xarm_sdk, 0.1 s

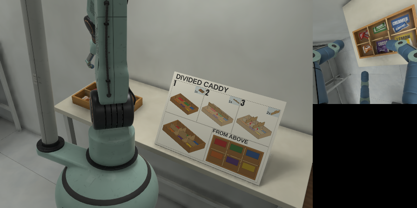R 328 262 1107, 46 32 -83, -71 -44 -56, 87, tips 0 -52 147, 45 26 146, -44 25 147. Base. Camera -623 -425 1647, 76 35 -55, 42 -91 1
arm.set_servo_cartesian([327.6, 262.4, 1106.8, -146.2, 1.2, -57.2])
arm.set_gripper_position(522)
arm.move_thumb(0.0, -51.6, 146.9)
arm.move_index(45.3, 26.1, 146.4)
arm.move_middle(-44.2, 25.5, 147.1)
base.move(0.0, 0.0, 0.0)

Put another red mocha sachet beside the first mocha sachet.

arm.set_servo_cartesian([326.6, 260.3, 1109.6, -144.8, 0.2, -55.3])
arm.set_gripper_position(524)
arm.move_thumb(0.0, -51.8, 146.9)
arm.move_index(45.5, 25.5, 147.0)
arm.move_middle(-44.6, 25.6, 147.1)
base.move(0.0, 0.1, 0.0)
